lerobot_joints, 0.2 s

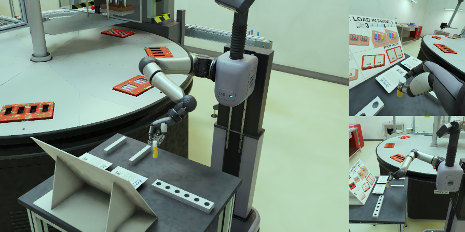R joints 101 37 72 113 45 95 -15, 557 -102 1040, 60 17 -78, 28 -96 0, 6, tips 13 26 104, 13 52 105, 6 38 52, -8 37 46. Torso joints 826. Base. Camera 1545 567 1791, -76 -45 -47, -52 85 3
{"j1.pos": 101.0, "j2.pos": 37.2, "j3.pos": 72.1, "j4.pos": 112.7, "j5.pos": 45.2, "j6.pos": 95.1, "j7.pos": -15.2, "grip.pos": 8, "thumb_x.pos": 13.0, "thumb_y.pos": 26.4, "thumb_z.pos": 104.2, "index_x.pos": 12.8, "index_y.pos": 52.3, "index_z.pos": 105.4, "middle_x.pos": 5.7, "middle_y.pos": 37.9, "middle_z.pos": 52.4, "ring_x.pos": -8.4, "ring_y.pos": 36.6, "ring_z.pos": 46.4, "t1.pos": 826.0, "forward.pos": 0.0, "left.pos": 0.0, "turn_left.pos": 0.0}

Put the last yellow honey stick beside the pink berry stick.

{"j1.pos": 102.2, "j2.pos": 50.8, "j3.pos": 69.6, "j4.pos": 118.8, "j5.pos": 44.0, "j6.pos": 98.1, "j7.pos": -13.4, "grip.pos": 0, "thumb_x.pos": 14.1, "thumb_y.pos": 34.8, "thumb_z.pos": 101.9, "index_x.pos": 14.2, "index_y.pos": 43.7, "index_z.pos": 102.8, "middle_x.pos": 5.7, "middle_y.pos": 37.4, "middle_z.pos": 53.1, "ring_x.pos": -8.4, "ring_y.pos": 36.2, "ring_z.pos": 46.4, "t1.pos": 828.7, "forward.pos": -0.1, "left.pos": -0.1, "turn_left.pos": 0.0}
